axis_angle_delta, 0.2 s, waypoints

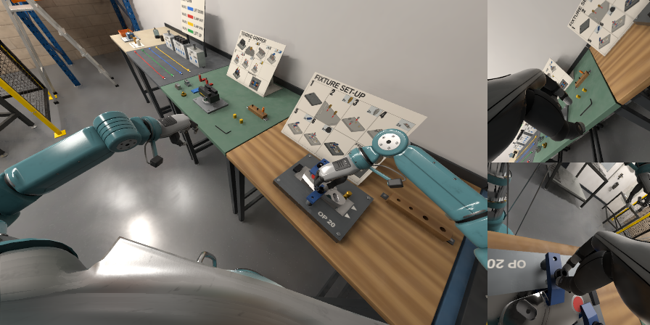R 448 -164 90, 0 0 -100, -25 97 0, 3, tips 16 34 124, 16 61 125, 7 45 63. L 468 310 192, 41 7 -91, -83 45 -34, 24, tips 15 -20 124, 15 -74 125, 6 -44 74. Base. Camera 112 20 574, 60 16 -78, 26 -97 0

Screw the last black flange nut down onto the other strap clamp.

right position: 0.0 0.0 -0.1; gripper: 0.0; thumb: 0.2 1.5 -0.5; index: 0.2 -1.6 -0.5; middle: 0.0 0.0 0.0
left position: 0.0 0.0 0.0; gripper: 2.4; thumb: 0.0 0.0 0.0; index: 0.0 0.0 0.0; middle: 0.0 0.0 -0.1
base: 0.0 0.0 0.0
